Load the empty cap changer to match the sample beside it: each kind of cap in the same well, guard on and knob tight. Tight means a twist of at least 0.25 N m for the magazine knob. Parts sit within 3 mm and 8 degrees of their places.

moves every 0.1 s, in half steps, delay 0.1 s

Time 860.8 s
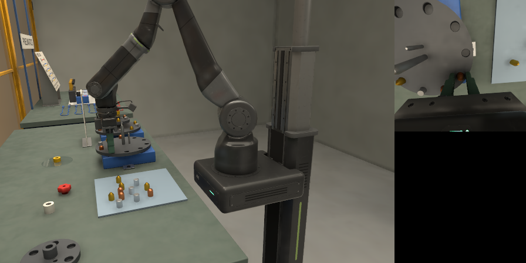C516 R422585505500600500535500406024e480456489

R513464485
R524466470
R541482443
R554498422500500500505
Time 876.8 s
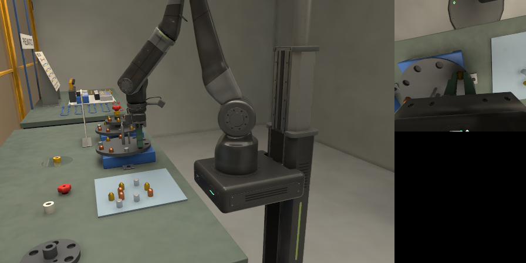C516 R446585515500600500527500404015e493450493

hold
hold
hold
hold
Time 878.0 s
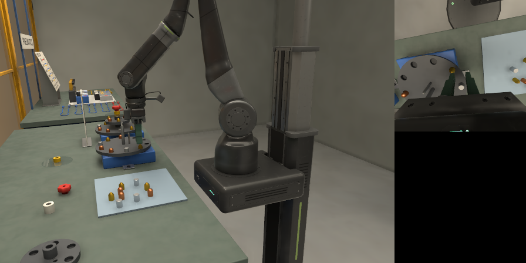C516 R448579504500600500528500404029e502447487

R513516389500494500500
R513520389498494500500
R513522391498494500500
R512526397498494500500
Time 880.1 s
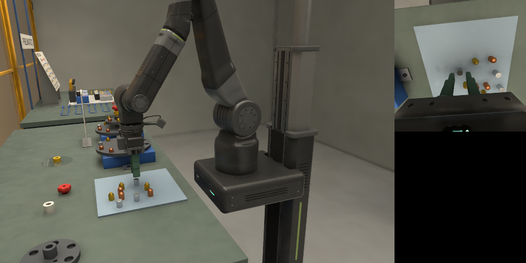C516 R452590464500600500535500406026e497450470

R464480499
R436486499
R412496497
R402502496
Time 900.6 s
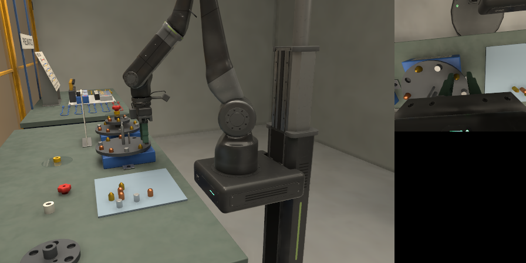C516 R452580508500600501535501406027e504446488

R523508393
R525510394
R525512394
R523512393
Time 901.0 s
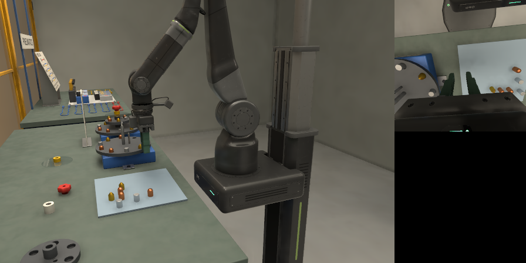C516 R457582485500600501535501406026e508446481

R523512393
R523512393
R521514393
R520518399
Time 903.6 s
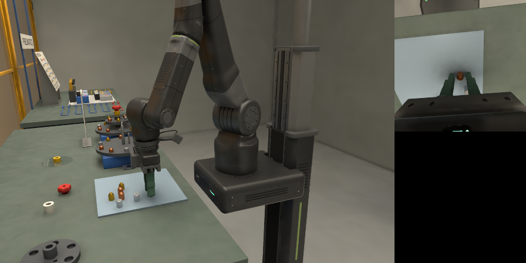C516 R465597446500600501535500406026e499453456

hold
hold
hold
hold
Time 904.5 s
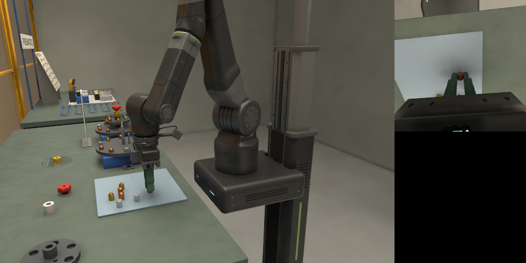C516 R465592448500600501535500406014e503450462

R492454570500498500500
R487464593
R484474605500498500500
R482480605
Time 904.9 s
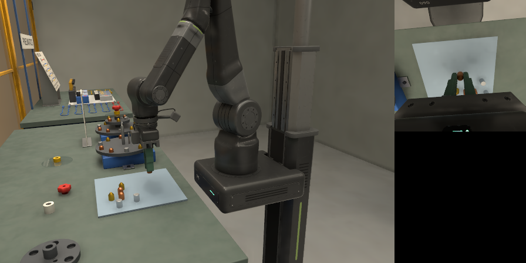C516 R462583466501600499536499407014e509446475

R480482605502496502500
R475484606
R473486606502496500500
R471486606
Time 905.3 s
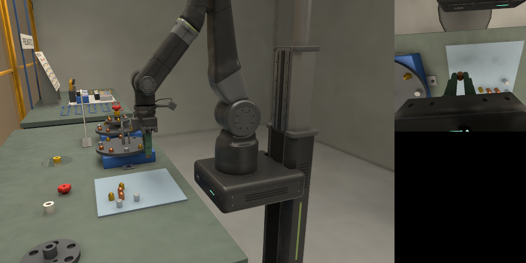C516 R458580488500600499538499408014e510445483

R469486606504498500500
R468488604504496500500
R466490604
R462490603502498500500
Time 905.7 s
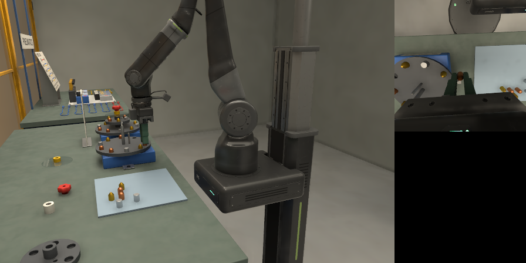C516 R451577510500600499540500408014e505446490

R460490601502498500500
R458492601502496500500
R456494601
R456496599502498500500
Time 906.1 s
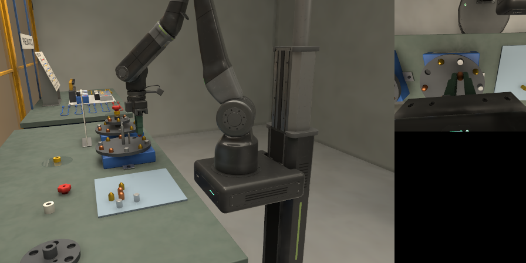C516 R442575531500600500542500409014e496449499

R459502589502498500500
R462510575
R474518548
R488522523
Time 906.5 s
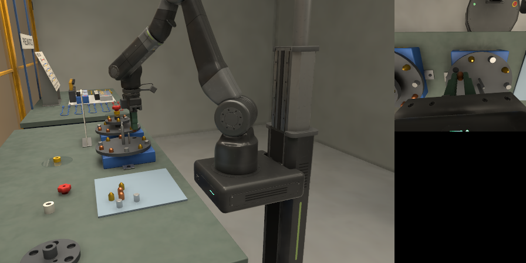C516 R434577547500600500543500409014e487454507

R498514506
hold
hold
hold
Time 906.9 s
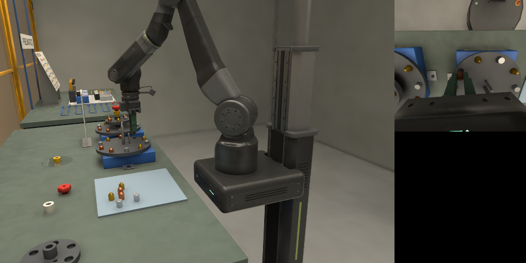C516 R434579548500600500543500410014e485455508

hold
R502498496
hold
R502498496
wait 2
R502508498
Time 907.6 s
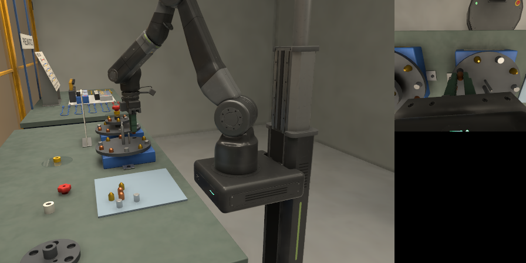C516 R434579548500600500543500410014e486455508

R502516498
R502522500
R502522500
R502520498
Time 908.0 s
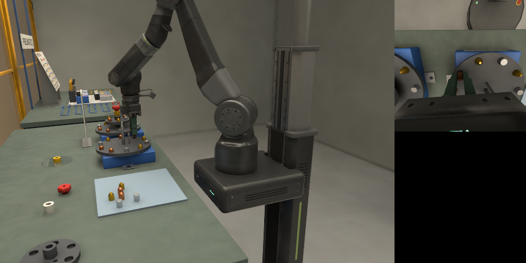C516 R434584548500600500543500410014e483457509

R502514498500500500514
R502508498500498500510
hold
hold
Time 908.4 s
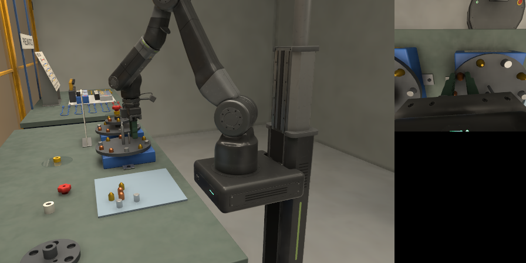C516 R434586548500600500543500410028e481457510

hold
hold
R502496498
R502484498
R502466498500502500520
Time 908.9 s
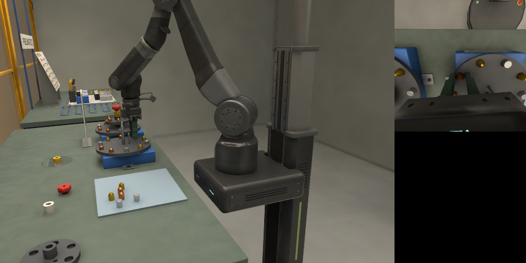C516 R434585548500600500543500410024e482457509

R500438496
R499414492
R494404475
R490412455
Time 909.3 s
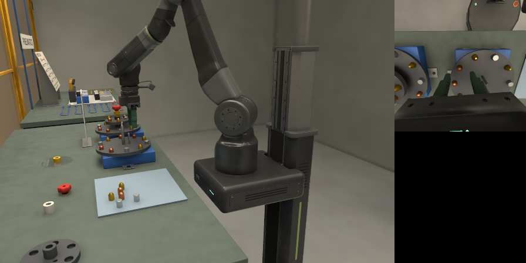C516 R433569546500600500543500410044e492451504

R482438426500502500500
R476466404
R470490393500502500500
R471504389
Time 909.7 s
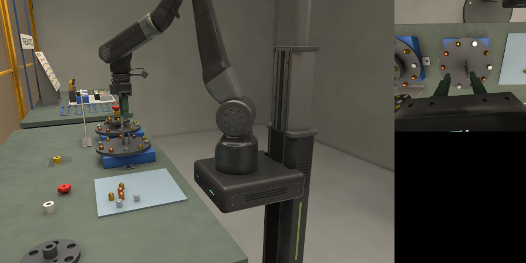C516 R428560527500600501541501409044e497448496

R471514389498502500500
R471518391498504500500
R471522391
R471524391
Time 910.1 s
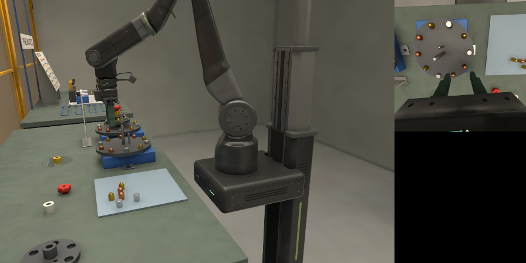C516 R422564504501600501540500408044e494449488

R471528391498502502500
R470530393
R472530393500502500500
R472530393500502500500
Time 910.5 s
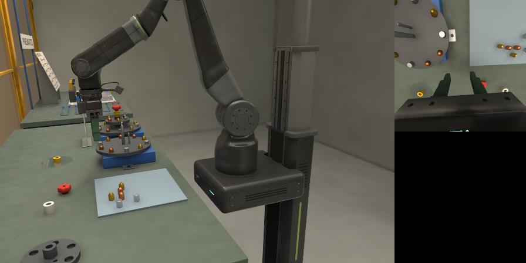C516 R415570481500600501538501408044e487453479

R470532393498504502500
R470532395
R472534395
R472534395500502500500
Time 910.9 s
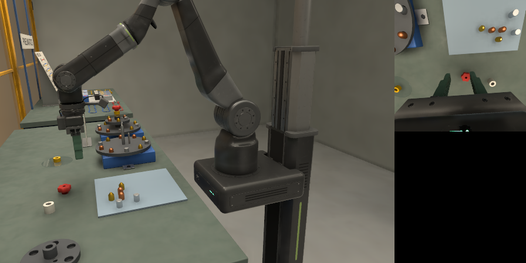C516 R409576459500600501537500407044e479458468

R472536395
R472538397498502500500
R476540404
R479542416498502502500
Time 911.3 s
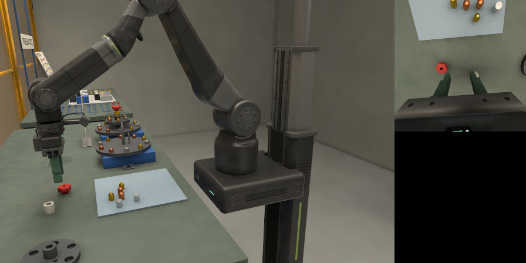C516 R403585437501600501535500406044e471467456

R484540445
R492532473
R498518494
hold
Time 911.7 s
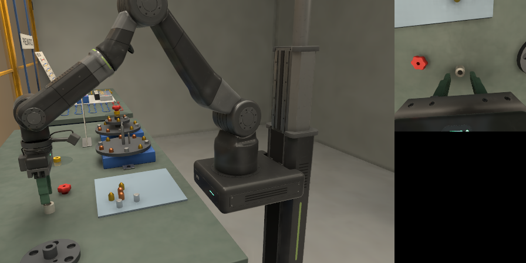C516 R401592429500600500535500406044e468472450

hold
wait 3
R502498504
hold
hold
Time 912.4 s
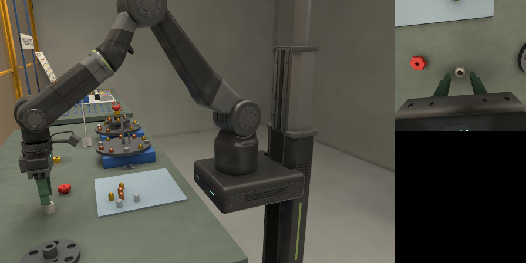C516 R401592429500600500535500406044e468472450

hold
R502510500
R504522502
R504530502
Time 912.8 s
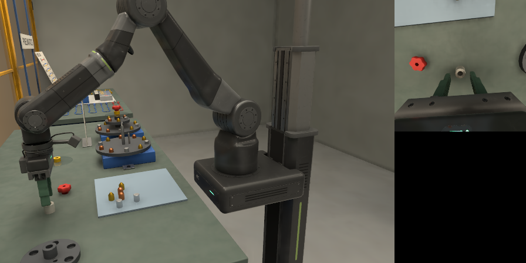C516 R401594429500600500535500406044e467473450

R502526502
R502516500
hold
hold
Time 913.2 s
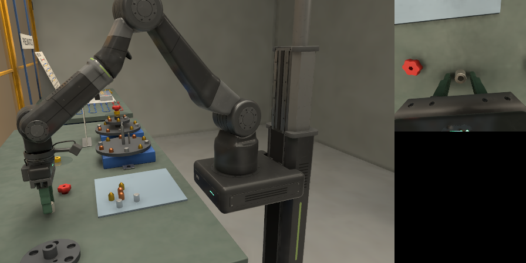C516 R401598429500600500535500406044e465475449

R502498502500500500470
hold
hold
hold
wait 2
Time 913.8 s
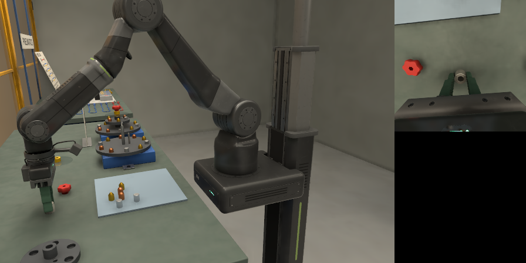C516 R401598430500600500535500406023e465475449

R500496500
R502484500
R504468506
R510450527
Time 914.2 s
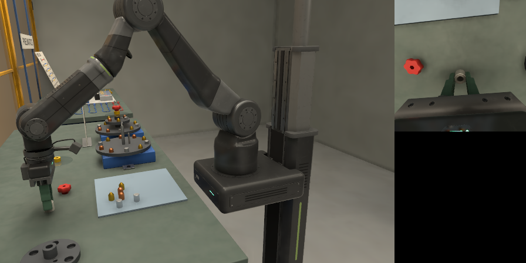C516 R401595430500600500535500406023e467473450

R516442553
R522442580
R528448597
R530452603
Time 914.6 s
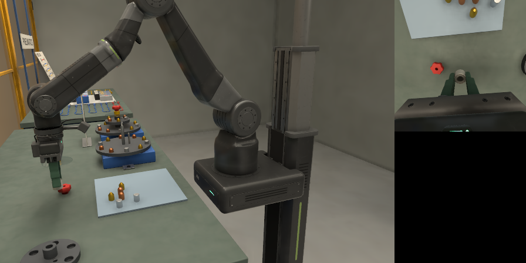C516 R405583445500600500535500406023e474464460

R530456605
R530458605
R530460607
R532460607
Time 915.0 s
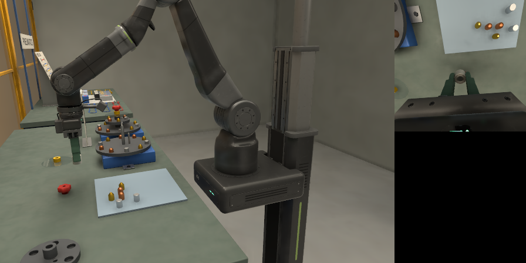C516 R411574467500600500535500406023e482456473

R532460605
R532460605
R530462607
R530462607
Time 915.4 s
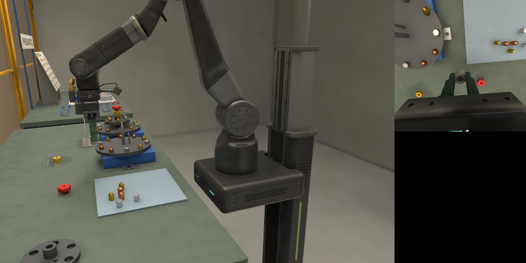C516 R418566490500600499535500406023e491451483

R532464607
R532464607
R532466605
R530472601
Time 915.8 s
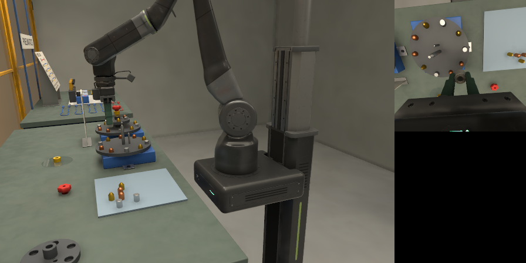C516 R424559512500600499535499406023e498448491

R527478590
R517494564
R509508533
R503510512
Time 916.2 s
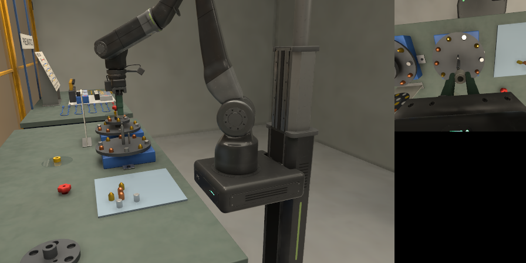C516 R428557526500600500535500406023e499448495

hold
hold
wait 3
R502498496
hold
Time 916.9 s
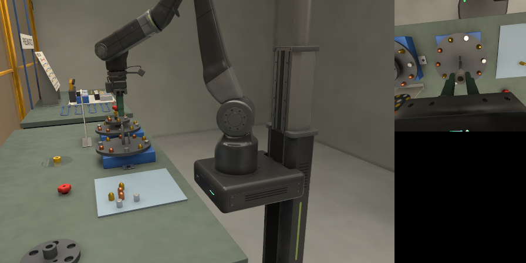C516 R428558527500600500535500406023e499448495

hold
R500500498
hold
R502502498
R504510500
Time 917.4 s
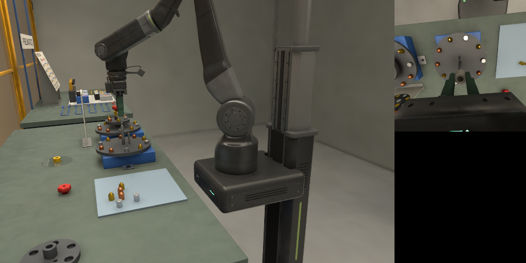C516 R428558527500600500535500406023e498448495

R504522500
R502534500
R502540498
R502552498
